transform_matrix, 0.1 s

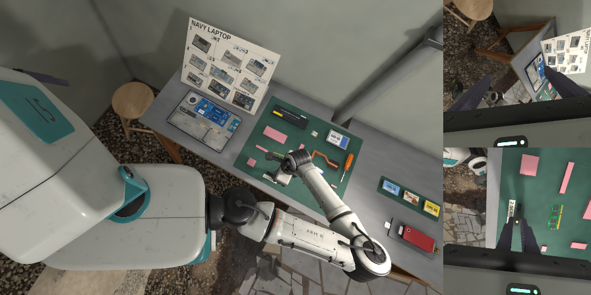R 203 -456 29, 0 0 -100, 86 -50 0, 17. L 445 368 261, 29 -60 -74, 47 -59 66, 128. Base. Camera 22 -188 940, 32 -3 -95, -2 -100 3
right matrix: 0.502 0.865 0.001 0.203 0.865 -0.502 0.002 -0.456 0.002 0.000 -1.000 0.029; gripper: 0.017
left matrix: 0.833 0.473 0.288 0.445 0.542 -0.587 -0.602 0.368 -0.115 0.657 -0.745 0.261; gripper: 0.128
base: 0.000 0.000 0.000

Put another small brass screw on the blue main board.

right matrix: 0.503 0.864 0.002 0.203 0.864 -0.503 0.001 -0.456 0.002 0.001 -1.000 0.026
